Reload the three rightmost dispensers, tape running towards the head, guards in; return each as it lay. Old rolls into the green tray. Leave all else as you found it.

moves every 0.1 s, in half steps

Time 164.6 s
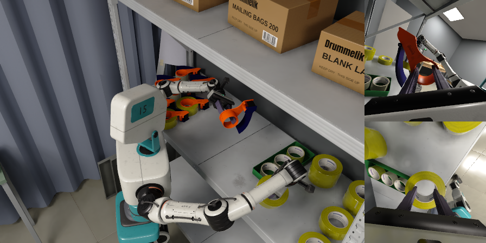C542 R580792470490590541435526429055e521750411 L542758540520500402420442484044e462781633

R459462557537502508500
R459462557537502508500
R459460555535502510500
R461458555535500510500
R461458555537500508500e488518471
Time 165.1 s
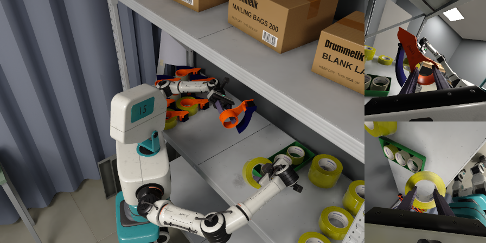C542 R569782485484571569431542441055e518756401 L542758540520500402420442484044e462781633

R461460555537502508500e486518470
R460458553535502510500
R460458553535502510500
R462458553537502508500
R462458551537500508500
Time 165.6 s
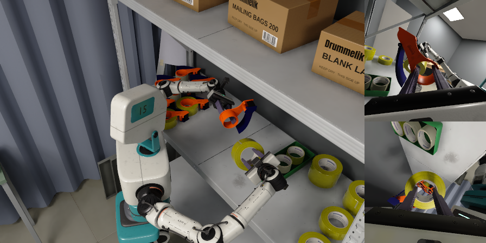C542 R558771500481543588426553459051e515762394 L542758540520500402420442484044e462781633

R460456551537500510500
R460456551535502510500
R464460552533502507500e500520492
R468464552531500507500
R474476556525500506500
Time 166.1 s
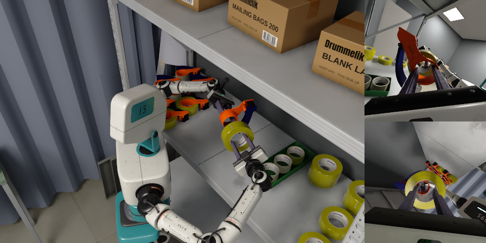C542 R548760514480511597421557477051e516769391 L542758540520500402420443484044e462781633

R479486557520500504500
R486492544514500503500
R494496529508500502500
R497496514
hold
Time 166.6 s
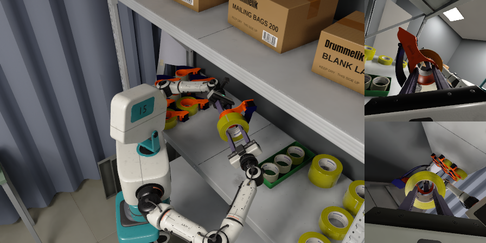C542 R545758525480501598420557483051e520772395 L542758540520500402420442484044e462781633

hold
hold
hold
R500498500
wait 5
B500500497
B500500493
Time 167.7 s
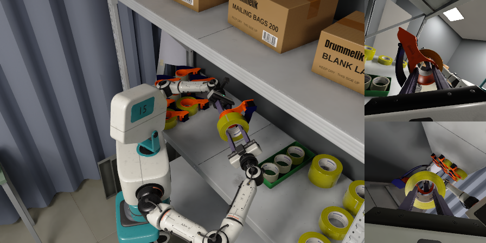C542 R545758525480501598420557483051e520772395 L542758540520500402420442484044e463781633

B500500489
B500500487
B500500486
B500500485
B500500486
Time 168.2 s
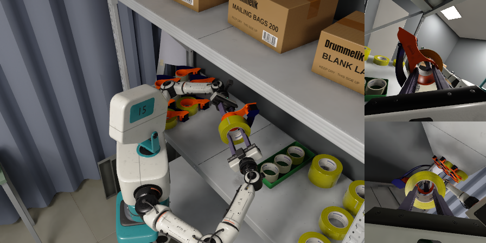C542 R546758519485501599419557487051e514772391 L544758534515500401419442488044e469781632

B500500488
B500500491
B500500495
hold
hold
R500500500500500500500
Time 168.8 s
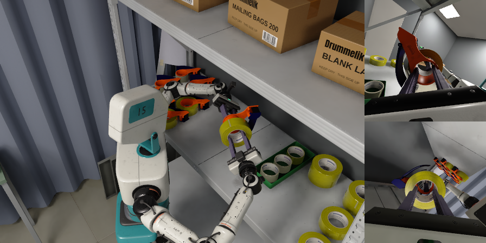C542 R546758516488501599419557490051e511772389 L545758531512500401419442490044e473781631

hold
hold
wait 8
R498498502
R499496506
R498496510
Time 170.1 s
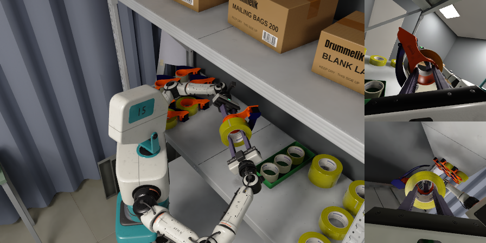C542 R546758517488501599419557489051e512771389 L545758531512500401419442490044e473781631

R499496514
R498498518
R497498522
R495498521 L498500498
R494498517
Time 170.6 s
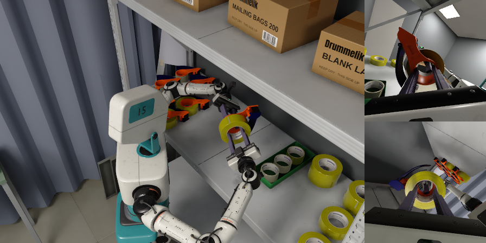C542 R546758522488501599419557489051e514771392 L545758532512500401419442490044e473781631

R492498519 L497500493500502500500
R491500521 L496500491
R491500521
R491500521500496500500 L495500485
hold
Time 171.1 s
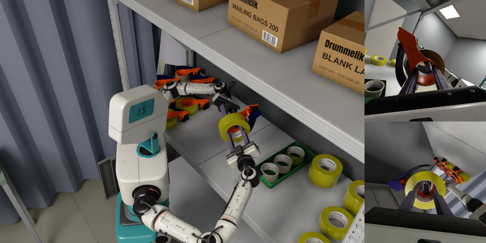C542 R546758524488502599419557489051e515771394 L545758532512500401419442490044e472781631

hold
hold
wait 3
R494500509502500500493 L497500487
R494500507 L499500487
R498500502 L500500490
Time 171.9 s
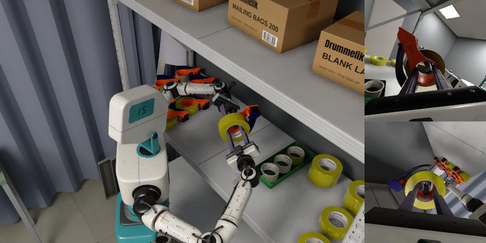C542 R545758524488501599419557490051e515771394 L545758532512500401419442491044e473781631

R498500498 L500500492
R502502492
R504500491 L500494502
R503500484502502500500 L500496502498498500500
R503502478 L500496502
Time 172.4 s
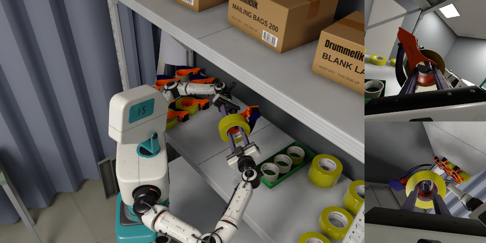C542 R546758522488500599419557490044e514772393 L545759531512500401419442490044e473781631

R501502476500500500500
R500500480
R500498490
hold
R500500500
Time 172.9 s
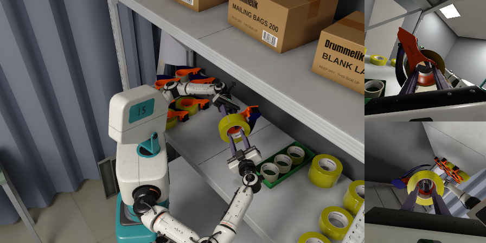C542 R546758518488500599419557490044e513773390 L545759531512500401419442490044e473781631

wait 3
R498500500500500500540
R498500500500500500540
R500500500500500500540
R500500500500500500540
R500500500500500500531 L500498500
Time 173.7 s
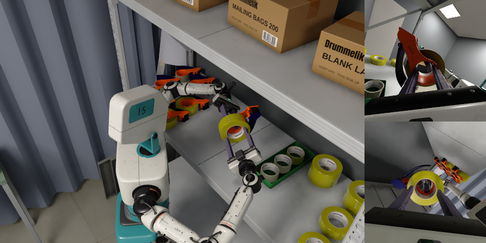C542 R546758518488500599419557490084e513773390 L545759531512500401419442490044e473781631

hold
hold
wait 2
R498498500
hold
R500500502
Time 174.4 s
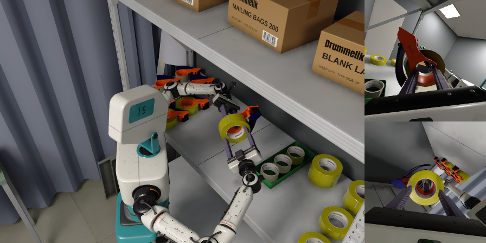C542 R546758518488500599419557490090e513773390 L545759531512500401419442490044e473781631

R498500508
R497500514e505492507
R494500517e506490510 L498498498
R494500517 L497498497
R494502517500498500500 L497498495500502500500
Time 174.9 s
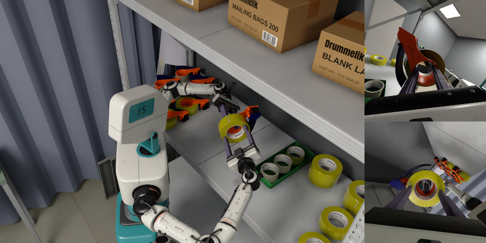C542 R546758521488500599419557490090e514771392 L545759531512500401419442490044e473781631

R494500519 L498498491
R491502523 L495500487
R490502528
R489502530 L494500482
R489502530498498500500 L494500480500504498500
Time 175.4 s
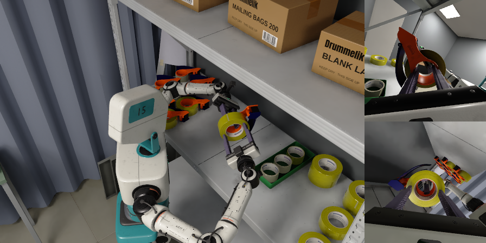C542 R545758524488500599419557490090e515772394 L545759532512500401419442490044e472781631

R489502530 L494500478
R489502530
R487502532
R487502532 L493500476
R487502530498496500500
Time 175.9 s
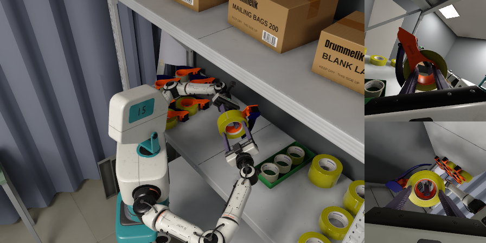C542 R545758527488500599419557490090e517771396 L545759532512500401419443490044e472782631

R486504528
hold
R486502526
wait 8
R488504518 L494500472
R490504510 L495500474
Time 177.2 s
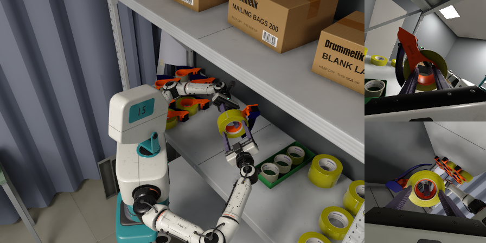C542 R545758528488500599419557490090e517771396 L545759533512500401419443490044e472782631

R495504497498498500500 L496500479500502500500
R499506484 L499498485
R506520481500500500500 L501496494
R516542481e494518489 L502496500500500500500
R519568488e501534494
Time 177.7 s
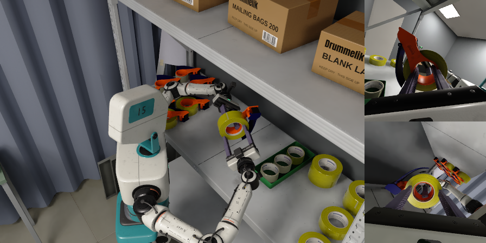C542 R547763524488500599418557490090e515774393 L545759531512500401419442490044e473782631

R521584496e506548499
R520592502e509548506
R519588506
R513564515
R505540524
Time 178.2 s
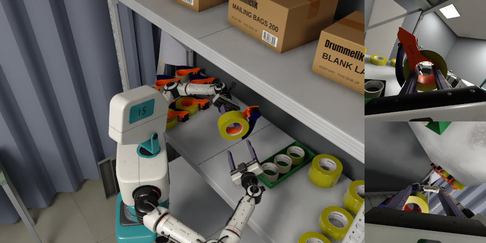C542 R552785525488500599418557490090e518786395 L545759531512500401419442490044e473782631

R496516530
R490496527
R484484515
R483478504
R484478499
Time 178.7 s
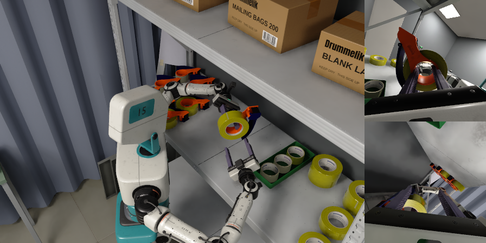C542 R549784530488500599419557490090e520786398 L545759531512500401419442490044e473782631

R486480499
R488486499
R492490498
R496492499
hold
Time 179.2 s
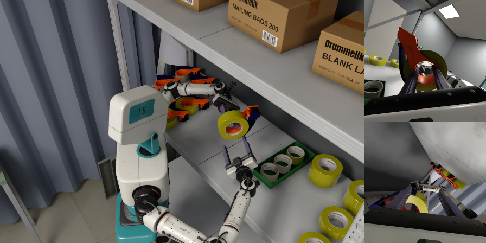C542 R547781530488500599418557490090e519784397 L545758531512500401419442491044e473782631

hold
hold
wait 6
R500498490 L501502504502498500500
R503500478 L499506514506498501500
R506494464 L498516545515494505500
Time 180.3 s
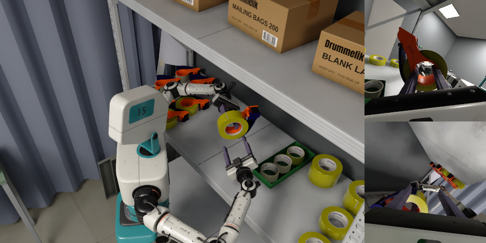C542 R547782528487501599418556489090e518784396 L544759531511501401419442491044e473782631

R507480457 L498526575523490509500
R501458466e480478477 L491530596530488513500
R496434481 L487532599532488513500e454478515
R495422487 L488534604532488513500e461482512
R492422490 L487534606532490513500e470486508
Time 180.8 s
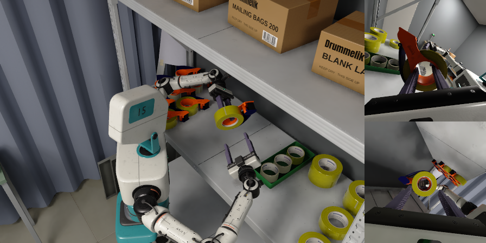C542 R547768521488500599419557490090e514776391 L542768556519528406428439467044e461778635

R493440494 L489536606532490513500e481488504
R495460497 L489534606532490513500e483490502
R498480498 L487534606532490513500
L487534606532490513500
R500498500 L487534608530490513500
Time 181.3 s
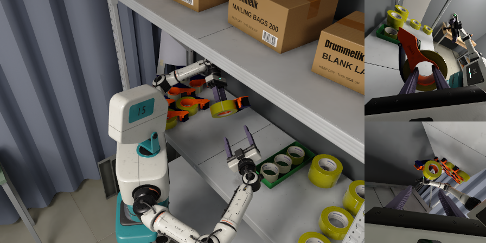C542 R546758520488500599419557490090e513771391 L539779586521558421441444442044e458775635

L487532608530490513500
L485532607532490513500
L485532607532490513500
L484532609532490513500e510480494
L486530610532490513500e512478492
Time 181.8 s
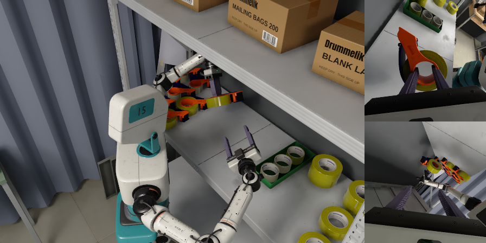C542 R546758520488500599419557490090e513771391 L535789616518581444455456422044e460772634

L486528610534490512500e514478493
L484530609534490514500e510474492
L484530609532490513500e510472490
L484528611532490513500
L484526611534490514500
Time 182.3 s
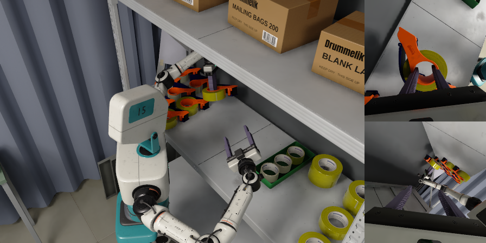C542 R546758520488500599419557490090e513771391 L530799646510596472468477408044e463766632

L484526609534492514500
L486528603532492513500
L486532591528492510500
L491542561519496506500
L497552532512498503500
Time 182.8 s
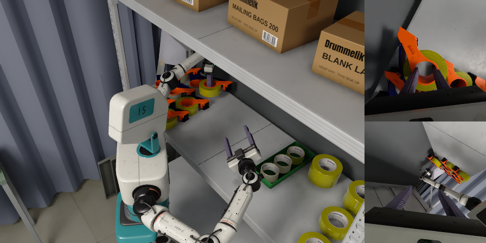C542 R546758520488500599419557490090e513771391 L526809671501600497476498403044e469766630

L499558512
L500554502502500500500
L500542498
L502528498
L500516498
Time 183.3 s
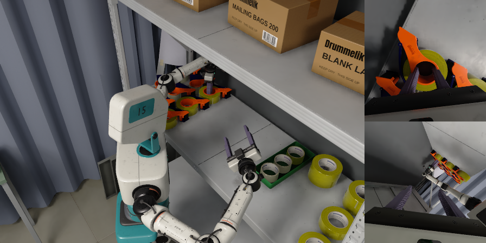C542 R546758520488500599419557490090e513771391 L526823673500600500477500403044e465772633

L500506498
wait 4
L500504500500500500490
L500504500500500500490
L500504500500500500490
hold
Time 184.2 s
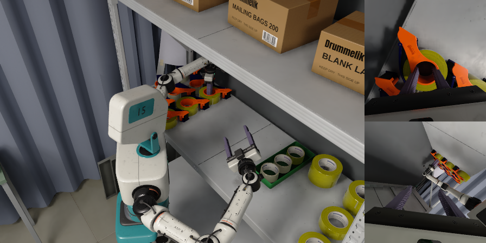C542 R546758520488500599419557490090e513771391 L526823673500600500476500403037e465772633

hold
L498502500500500500486
hold
hold
hold
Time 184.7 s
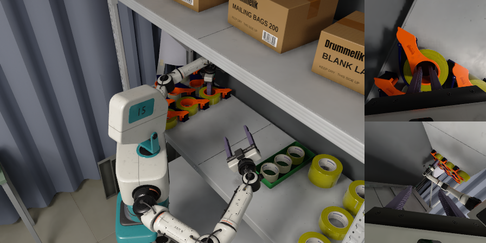C542 R546758520488500599419557490090e513771391 L526824673500600500476500403020e464773633

hold
hold
L500490500
L500474500
L500452500
L500436500
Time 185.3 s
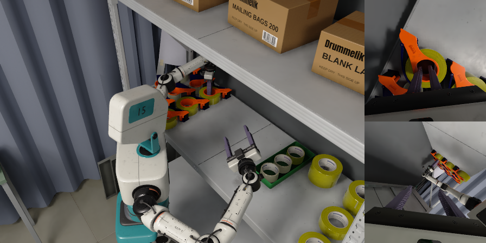C542 R546758520488500599419557490090e513771391 L526818673500600500476500403020e466770632

L500442500
L500458500
L500478500
hold
hold
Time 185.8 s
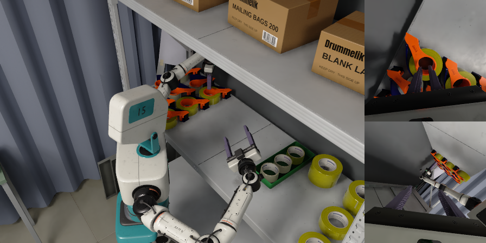C542 R546758520488500599419557490090e513771391 L526808673500600500476500403020e469766630

hold
L500500500
L496498499500500500540
L489492495500500500540
L475482491500500500540
L461470483500500500540e451494516
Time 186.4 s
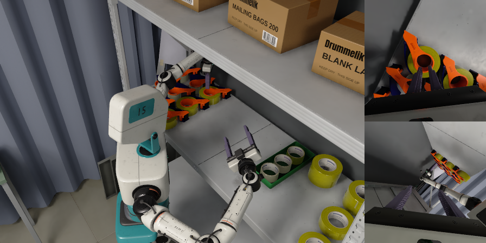C542 R546758520488500599419557490090e513771391 L522806671500600501476501403030e466766631

L449460479500500500540e443494516
L446458476500500500539e440488512
L449464479e445478507
L463474484498500502500e461476500
L478484489e480482498
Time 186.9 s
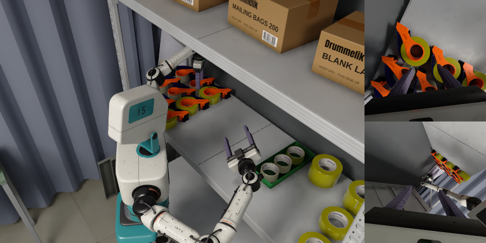C542 R546758520488500599419557490090e513771391 L510796666500600501476501403080e451762634

hold
L498498500
hold
hold
hold
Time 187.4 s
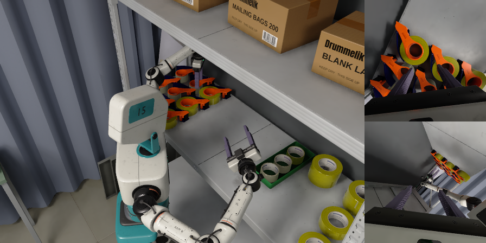C542 R546758520488500599419557490090e513771391 L509796666500600500476500403080e450761633

hold
hold
hold
hold
hold
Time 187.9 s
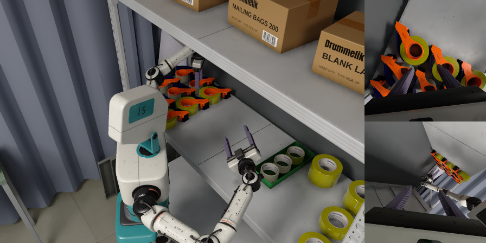C542 R546758520488500599419557490090e513771391 L509796666500600500476500403080e450761633

done
